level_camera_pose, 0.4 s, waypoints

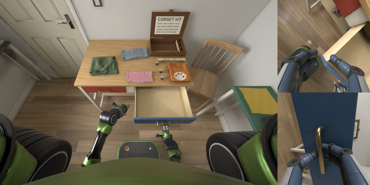R 219 941 230, 0 30 95, 0 -95 30, 0, tips 0 -8 138, 12 -1 140, -12 -2 140. L -114 782 281, 1 96 27, 72 -19 67, 32, tips 0 25 145, 12 -24 146, -12 -24 146. Base. Head 0 60. Camera 1647, 0 87 50, 100 0 0
R555735307500530595500405530000t500500500i500500500m500500500 L472695320501596527572481567032t500500500i500500500m500500500 B500500500 E500500

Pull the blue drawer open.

R555735304500531595500405531000t500511494i500498499m500497498 E501500
